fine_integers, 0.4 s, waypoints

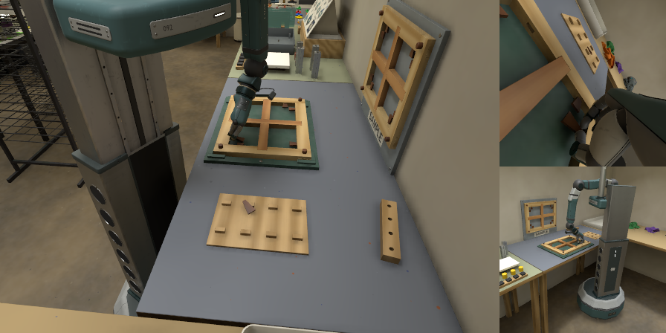R 44 278 823, -28 -17 -94, 43 -90 3, 0, tips 18 35 106, 19 56 107, 6 44 67. Base. Camera 572 -390 1366, -45 65 -62, 82 57 1
4450,27770,82251,29272,6458,-4811,0,1782,3516,10612,1879,5635,10724,606,4383,6677,0,0,0

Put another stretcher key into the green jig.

3925,29614,81556,29381,7181,-5046,0,1812,3693,10527,1954,5377,10582,604,4387,6652,-2,0,-1
